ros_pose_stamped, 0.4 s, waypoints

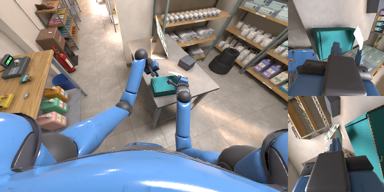R 609 -225 154, 95 -11 -28, -26 18 -95, 0. L 632 -63 148, 22 -50 -84, 8 -85 53, 0. Base. Camera 100 4 669, 54 3 -84, 6 -100 0
right_pose: {position: {x: 0.6087, y: -0.2252, z: 0.1537}, orientation: {x: -0.485, y: 0.638, z: -0.415, w: 0.431}}
right_gripper: {position: 0.0000}
left_pose: {position: {x: 0.6323, y: -0.0635, z: 0.1479}, orientation: {x: 0.956, y: 0.068, z: 0.095, w: 0.268}}
left_gripper: {position: 0.0000}
base: {forward: 0.0000, left: 0.0000, turn_left: 0.000}

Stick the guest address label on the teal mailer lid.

right_pose: {position: {x: 0.5872, y: -0.1887, z: 0.1347}, orientation: {x: -0.372, y: 0.663, z: -0.515, w: 0.396}}
left_pose: {position: {x: 0.6477, y: -0.0877, z: 0.1559}, orientation: {x: 0.954, y: 0.097, z: 0.128, w: 0.252}}
base: {forward: 0.0000, left: 0.0001, turn_left: 0.000}
